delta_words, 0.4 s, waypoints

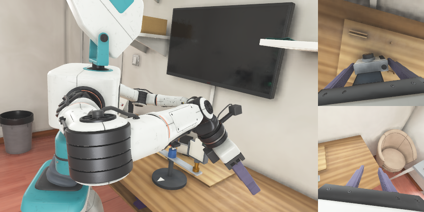R 278 347 575, 66 74 10, 15 0 -99, 54. L 208 548 1199, 0 100 0, 89 0 -45, 127. Base. Camera 600, 2 26 97, 100 -9 0

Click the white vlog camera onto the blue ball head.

R right 0 L right 1 up 1 away 1 tipaway 0 close 40
